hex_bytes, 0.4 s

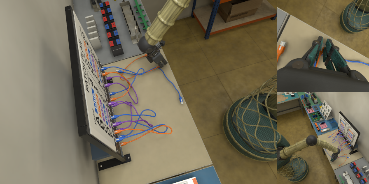R 38 905 665, 34 93 17, 46 0 -89, 12. Base. Camera 1757, -10 88 46, 99 12 0

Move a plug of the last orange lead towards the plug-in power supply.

80586877F7C87E98A1FFF800800800
